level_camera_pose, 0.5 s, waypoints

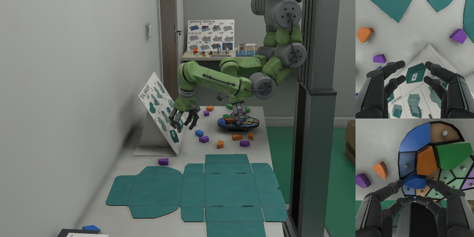R 275 700 1934, 23 97 -2, 10 0 99, 46, tips 18 -30 147, 18 32 147, -18 9 141, -18 -10 141. L -1 653 1737, -13 97 19, -83 0 -55, 41, tips 18 28 146, 18 -28 147, -18 -28 147, -18 28 146. Base. Camera 769, -1 34 94, 100 3 0
R569675734523597498510500599046t500500500i500500500m500500500r500500500 L500663684487597519417500445041t500500500i500500500m500500500r500500500 B500500500

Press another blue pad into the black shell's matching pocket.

R569671733523597497511500599034t500507500i500493500m500508505r500493505 L500663684488597519417500445041
